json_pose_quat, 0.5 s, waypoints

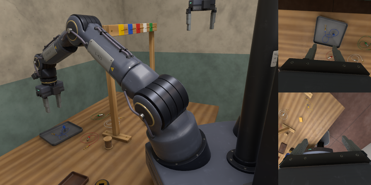R 490 -153 1272, 0 0 -100, 0 -100 0, 110. L 528 570 948, 5 5 -100, 72 -70 0, 50. Base. Camera -353 350 1298, 92 -20 -34, -24 -97 -5
{"right": {"position": [0.490, -0.153, 1.272], "rotation": [0.001, 1.000, 0.000, -0.001], "gripper": 0.110}, "left": {"position": [0.528, 0.570, 0.948], "rotation": [0.016, -0.921, -0.388, -0.032], "gripper": 0.050}, "base": [0.000, 0.000, 0.000]}

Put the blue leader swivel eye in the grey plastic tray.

{"done": true}
